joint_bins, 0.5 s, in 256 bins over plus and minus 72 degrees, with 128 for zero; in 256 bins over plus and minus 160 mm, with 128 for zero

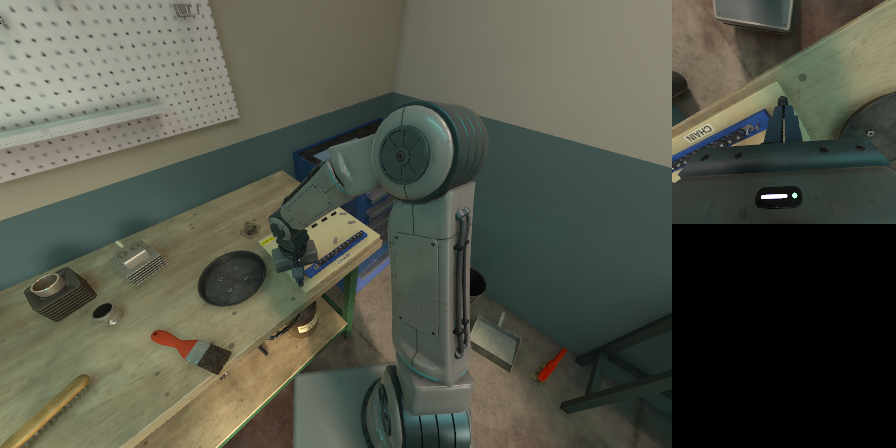R joints 3 23 39 124 -23 40 39, 407 204 50, 1 0 -100, -22 98 0, 3. Torso joints 528. Base. Camera 5 141 643, 71 -8 -70, -11 -99 0

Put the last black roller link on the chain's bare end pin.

129 127 128 128 129 129 127 49 128 128 128 128
